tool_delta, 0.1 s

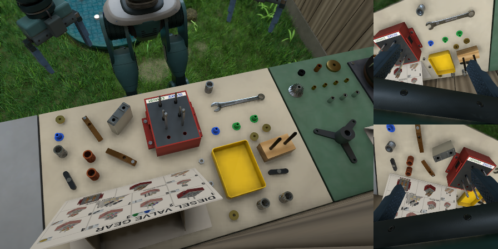R -271 556 455, 19 97 -17, 65 1 76, 110. L 211 552 590, -8 97 -25, 96 0 -28, 110. Base. Camera 881, 5 90 43, 100 -5 0

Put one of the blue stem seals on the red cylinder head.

R500500500 L500500500 B555514499
